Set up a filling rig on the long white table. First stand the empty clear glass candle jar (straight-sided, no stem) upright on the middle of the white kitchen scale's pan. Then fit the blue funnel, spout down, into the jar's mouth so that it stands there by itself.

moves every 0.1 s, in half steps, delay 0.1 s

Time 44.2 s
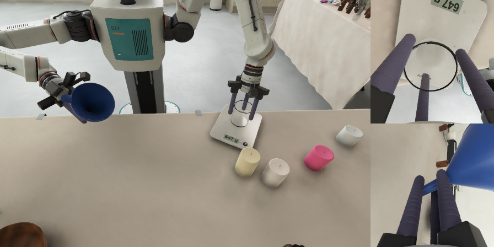C547 R429610358577534446553419524026e295592442 L558634391494596474400492494086e527505471

R582498528496500495500e542536441 L501454502499500504500
R591498534496500495500 L497436503501500508495e470488512
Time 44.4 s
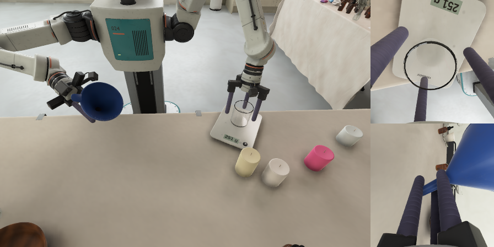C547 R436610360577533446552418525026e299594437 L558632391494596473400492494103e526505472

R594500533496500493500 L489422504502500514500e447486498
R596500532496500493500 L478412505504502520478e444488490
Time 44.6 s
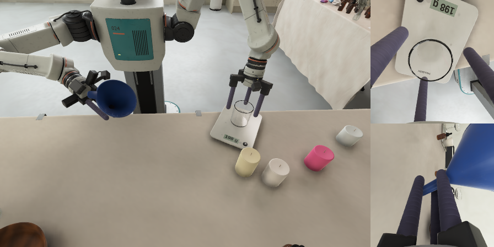C547 R446610363578531446551418526026e304598430 L558625391491596473401489494101e523503474

R596500532494500494500 L466410506505502528500e455492491
R596498532494500494500 L457414509506502532478e468496491
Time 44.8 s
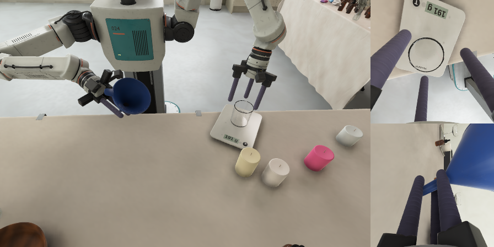C547 R457611367579528445548417527026e312603422 L556616392484595475402482494082e517501474

R596498532496500493500 L451416511506502532500e474498491
R595500535496502495500 L447416511506502534480e479498492
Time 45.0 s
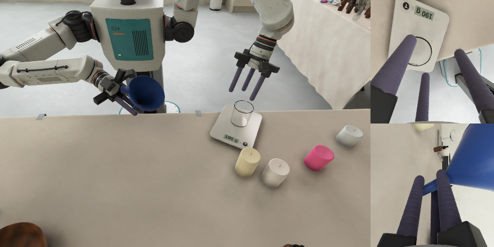C547 R468611370579525445546416529026e321608415 L552607392473594477404471494063e512501474

R594500533496502495500 L439424513506502534500e482500491
R594500533494500495500 L433438513506504532491e484500490
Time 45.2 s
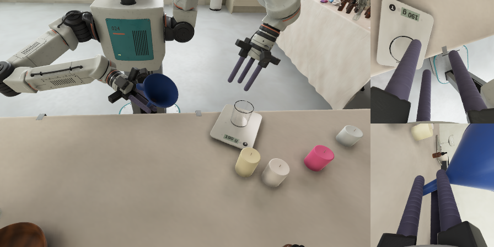C547 R479611373580523444545416530026e331612409 L546597393463590479408461494045e509500474

R594500533494500494500 L431456513507502529500e484500490
R592500534496500493500 L435472514507502527500e487500492
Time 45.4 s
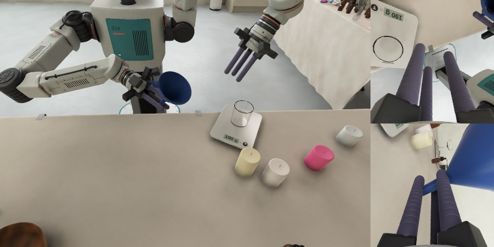C547 R489611376580520444543415531026e342616405 L539591395452586481413451494035e506500474

R585500530496500495500 L449486512504502520500e493502492
R571500526496500495500 L467494508502500512500e496502493
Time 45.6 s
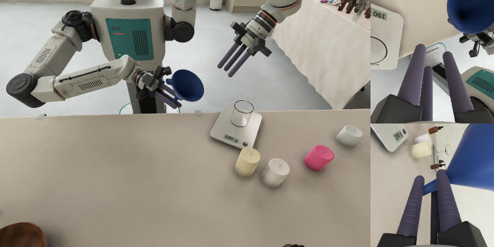C547 R500611380580517443541415532026e354619402 L532587396444581483418443493036e504500473

R548498520 L480498504
R527498512 L492498502501500504500
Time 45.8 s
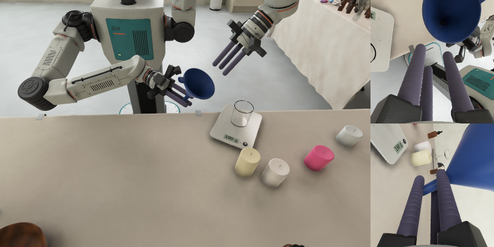C547 R508612382581515443540415533026e363621401 L528587397441579484421439493036e502500473

R513498507
hold
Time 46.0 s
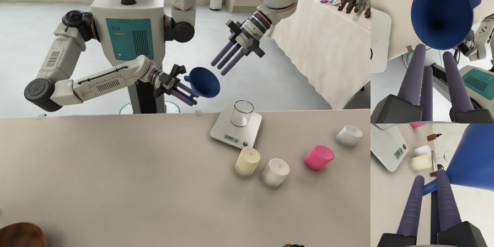C547 R512612384581515443539414534026e367622400 L528587397440578484422438492036e503500473

hold
hold
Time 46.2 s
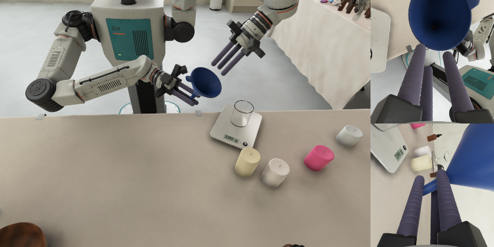C547 R513612384581515443540414534026e367622400 L528587397439578485422438492036e503500473

hold
hold
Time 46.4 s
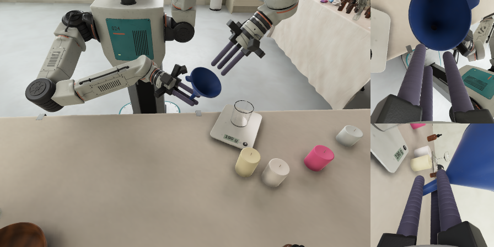C547 R513612384581515443539414534026e367622400 L528587397439578485422438492036e503500473

R496498501 L494498500
R494498502
hold
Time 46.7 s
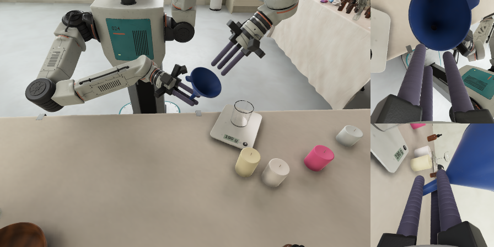C547 R513612384581515443540414534026e367622400 L528587397439578485422438492036e503500473

hold
R498498501 L496498501
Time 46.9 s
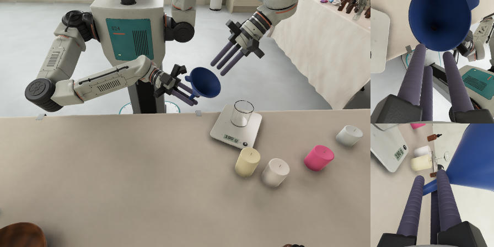C547 R512612384581515443539414534026e367622400 L527587397439578485422438492036e503500473

L494502500499502498500e489502487
L491506499501502497497e480506475
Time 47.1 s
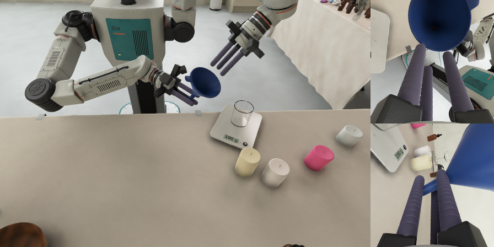C547 R512612384581515443540414534026e367622400 L527587396440578485422438493036e503500473

L484514497e470508465
L479522494501502497492e462512460
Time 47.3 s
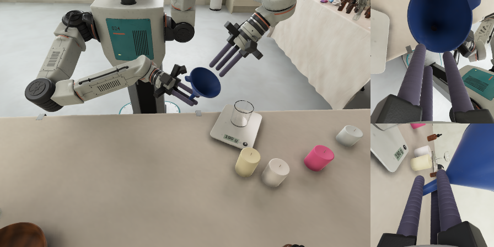C547 R512612383581515443540414534026e367622400 L526588396440579486421439493034e501500471

L477526495e470510465
L478524496e483508478
